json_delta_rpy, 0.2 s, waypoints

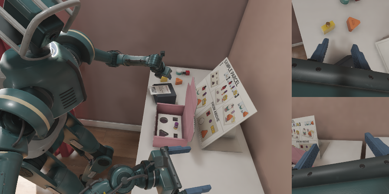R 556 -251 269, 92 34 -17, 35 -94 0, 110. L 479 441 103, 33 57 -75, 88 -48 2, 55. Base. Camera 423 -553 764, -4 76 -65, 99 9 5

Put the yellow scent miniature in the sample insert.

{"right": {"position": {"x": 0.5, "y": 0.0, "z": -0.2}}, "left": {"position": {"x": -11.0, "y": 64.2, "z": -3.2}, "rotation": {"roll": -0.5, "pitch": 0.4, "yaw": 12.3}}, "base": {"forward": 0.4, "left": 0.3, "turn_left": 0.0}}
